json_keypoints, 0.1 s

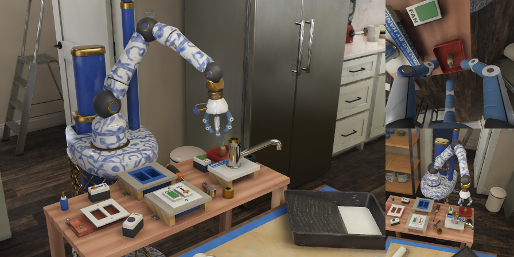R 299 377 120, -1 10 -99, -84 54 6, 49, tips 0 -32 146, 28 16 146, -28 17 146. Base. Camera 1725 -484 787, -83 43 -36, 46 89 -1
{"arm": {"points": [299.9, 364.6, 239.5, 327.8, 358.3, 118.0, 269.9, 395.4, 122.3], "thumb": [0.0, -32.2, 146.3], "index": [28.3, 16.4, 146.2], "middle": [-27.8, 16.5, 146.2]}, "base": [0.0, 0.0, 0.000]}

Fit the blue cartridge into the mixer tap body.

{"arm": {"points": [306.2, 290.0, 260.7, 333.9, 306.2, 140.0, 280.8, 348.4, 153.3], "thumb": [0.0, -32.3, 146.8], "index": [29.0, 16.6, 146.2], "middle": [-27.9, 16.7, 146.2]}, "base": [-0.1, -0.1, 0.000]}
